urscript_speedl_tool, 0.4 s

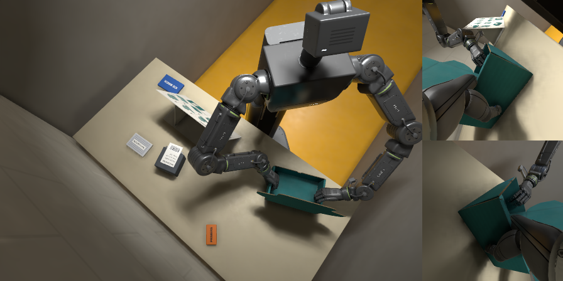R 218 1238 217, -14 91 -40, 96 3 -28, 4, tips 13 33 103, 18 49 105, 5 49 104, -10 50 102, -22 49 92. L 450 1235 146, -33 90 -30, 93 25 -27, 7, tips 13 -30 104, 18 -49 105, 3 -51 106, -11 -53 102, -23 -57 92. Base. Camera 1264, -5 94 35, 100 6 0

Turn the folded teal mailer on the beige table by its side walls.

speedl(in_tool([0.000, 0.000, 0.000, 0.00, 0.00, 0.00]), a=5) # right
rq_move(227) # right
set_thumb([-0.003, -0.051, 0.022]) # right
set_index([0.002, 0.036, 0.012]) # right
set_middle([0.001, 0.023, 0.007]) # right
set_ring([-0.001, 0.013, 0.002]) # right
set_little([-0.002, 0.011, 0.000]) # right
speedl(in_tool([0.000, 0.000, 0.000, 0.00, 0.00, 0.00]), a=5) # left
rq_move(212) # left
set_thumb([-0.002, 0.015, 0.002]) # left
set_index([0.000, -0.014, 0.002]) # left
set_middle([0.000, -0.012, 0.002]) # left
set_ring([0.000, -0.013, 0.002]) # left
set_little([0.000, -0.007, 0.000]) # left
set_base([0.000, 0.000, 0.000])
